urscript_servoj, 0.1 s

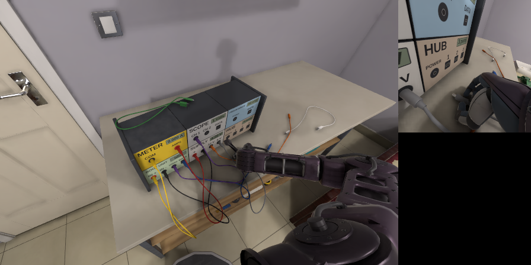R joints 25 68 -57 120 10 -81 142, 440 -335 800, 44 13 -89, 29 -96 0, 6, tips 15 26 90, 15 53 92, 5 37 56, -8 35 49, -18 34 45. Torso joints 641. Base. Head -22 47. Camera 124 -32 1362, 64 -25 -73, -37 -93 0
servoj([0.4336, 1.1841, -1.0008, 2.0860, 0.1832, -1.4057, 2.4738])
rq_move(235)
set_thumb([0.015, 0.026, 0.090])
set_index([0.015, 0.053, 0.092])
set_middle([0.005, 0.037, 0.056])
set_ring([-0.008, 0.035, 0.049])
set_little([-0.018, 0.034, 0.045])
set_torso([0.641])
set_base([0.000, 0.000, 0.0000])
set_head([-0.3796, 0.8175])

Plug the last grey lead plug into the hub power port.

rq_move(234)
set_thumb([0.015, 0.026, 0.091])
set_middle([0.005, 0.037, 0.061])
set_ring([-0.008, 0.035, 0.052])
set_little([-0.018, 0.034, 0.048])
set_base([0.000, 0.000, 0.0005])
